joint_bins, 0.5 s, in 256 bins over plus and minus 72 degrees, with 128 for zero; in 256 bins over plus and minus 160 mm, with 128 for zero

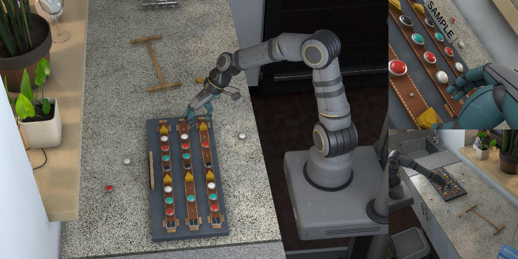R joints 76 20 37 111 34 38 -84, 432 -209 63, 1 0 -100, 96 29 1, 42, tips 13 12 104, 20 67 105, 6 67 105. Torso joints 578. Base. Camera 512 1194 1481, -3 -69 -72, -100 7 -3

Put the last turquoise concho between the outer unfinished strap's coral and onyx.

136 147 115 104 120 141 120 135 128 128 128 128 128 128 128 128 128 128 128 128 128
